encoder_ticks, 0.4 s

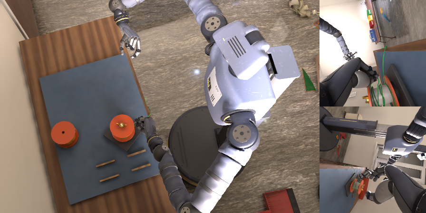R joints 64 77 -75 93 -28 83 16, 437 -287 1010, 40 75 -53, -86 51 8, 37, tips 15 21 124, 24 72 126, 6 73 126, -10 40 66, -22 39 60. L joints 70 47 -113 117 -67 -11 59, 444 8 884, 76 -46 -46, 48 87 -8, 0, tips 17 -47 124, 25 -51 126, 7 -47 126, -10 -43 56, -22 -41 51. Torso joints 713. Base. Camera 429 506 2355, -7 -36 -93, -99 15 1
2776,2924,1190,3104,1734,2995,2225,37,15,21,124,24,72,126,6,73,126,-10,40,66,-22,39,60,2841,2586,760,3380,1291,1919,2717,0,17,-47,124,25,-51,126,7,-47,126,-10,-43,56,-22,-41,51,713,0,0,2048

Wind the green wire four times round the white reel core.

2776,2925,1190,3105,1734,2995,2225,36,15,21,124,24,73,125,6,73,125,-10,40,66,-21,40,59,2906,2531,674,3384,1430,1821,2634,0,17,-67,115,21,-39,121,5,-37,120,-11,-43,56,-21,-41,52,713,0,0,2048
